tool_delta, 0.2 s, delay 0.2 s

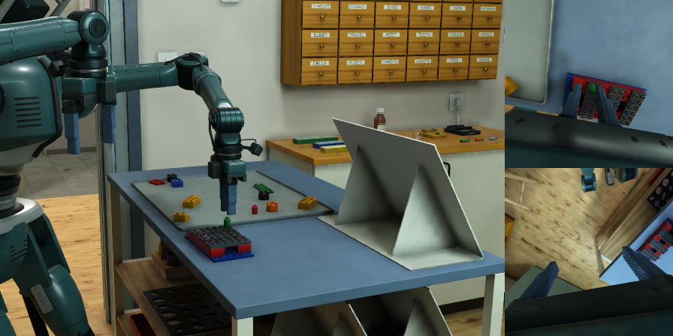R -297 217 1229, 0 100 0, 33 0 95, 110. L -56 427 1529, 0 100 0, 42 0 -91, 26. Base. Camera 503, 0 21 98, 100 0 0

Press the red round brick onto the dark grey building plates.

R500500500 L569427483500500500501 B500500500
